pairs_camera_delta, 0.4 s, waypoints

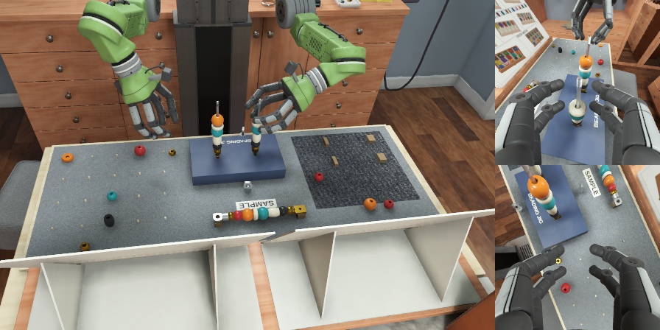R -196 -91 911, 34 72 60, -21 69 -70, 36, tips 18 -26 147, 18 26 147, -18 26 147, -18 -26 146. L 23 -118 948, -86 50 10, -33 -69 65, 39, tips 18 27 146, 18 -27 147, -18 -27 147, -18 27 147. Base. Camera 757, 6 -70 -71

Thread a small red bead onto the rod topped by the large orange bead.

R: position x=+146 y=+55 z=-31 rotation rx=+1.7 ry=+7.6 rz=+18.0 grip=-1 index index_x=+0 index_y=+0 index_z=+0 middle middle_x=+0 middle_y=+0 middle_z=+0 ring ring_x=+0 ring_y=+0 ring_z=+0 | L: position x=+105 y=-6 z=+2 rotation rx=+1.3 ry=-7.6 rz=-9.4 grip=+1 thumb thumb_x=+0 thumb_y=+1 thumb_z=+0 index index_x=+0 index_y=+0 index_z=+0 middle middle_x=+0 middle_y=+0 middle_z=+0 ring ring_x=+0 ring_y=+0 ring_z=+0 | base forward=+0 left=+0 turn_left=+0.0
